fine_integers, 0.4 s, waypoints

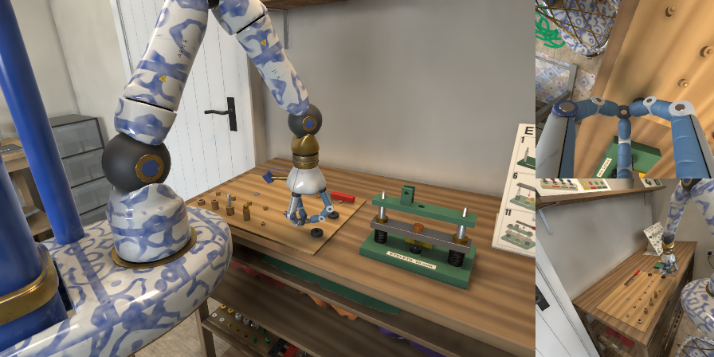R 399 -85 66, 1 1 -100, 99 11 1, 17, tips 0 -18 132, 14 8 132, -14 8 132. Base. Camera -104 -559 464, 59 72 -38, 76 -65 -6
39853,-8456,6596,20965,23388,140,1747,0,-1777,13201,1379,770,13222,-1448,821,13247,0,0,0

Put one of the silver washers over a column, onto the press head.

47049,-17630,16907,15595,27228,55,230,0,-1475,13040,977,570,13021,-948,522,12948,0,3,1
